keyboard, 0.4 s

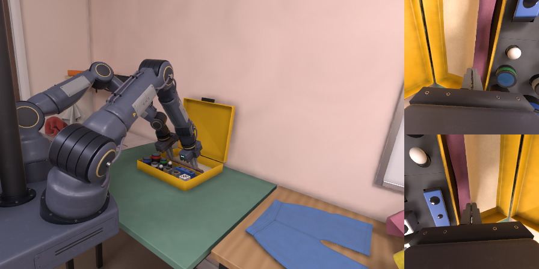R 1 454 1060, 25 91 34, 55 -42 72, 2. L -125 453 1158, 26 91 34, -56 42 -71, 2. Base. Camera 502, 2 27 96, 100 -8 0

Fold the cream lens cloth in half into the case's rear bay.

R> a3 f5 s4 L> a3 f5 s4 z2
